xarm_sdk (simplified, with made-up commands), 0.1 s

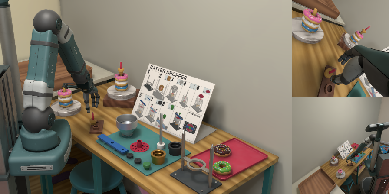R 212 438 103, 0 0 -100, 36 93 -1, 50, tips 15 15 124, 21 79 125, 4 79 126. Base. Camera 383 -1345 971, 4 91 -42, 100 -5 -1
arm.set_servo_cartesian([211.7, 438.5, 102.5, -179.7, 0.0, 158.7])
arm.set_gripper_position(440)
arm.move_thumb(15.3, 14.7, 124.3)
arm.move_index(21.2, 79.3, 125.3)
arm.move_middle(4.2, 79.5, 125.6)
base.move(0.0, 0.0, 0.0)

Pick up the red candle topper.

arm.set_servo_cartesian([212.7, 438.8, 93.7, -179.7, 0.0, 158.7])
arm.set_gripper_position(406)
arm.move_thumb(15.3, 18.7, 124.3)
arm.move_index(21.2, 77.3, 125.3)
arm.move_middle(4.2, 78.9, 125.6)
base.move(0.1, -0.2, 0.0)
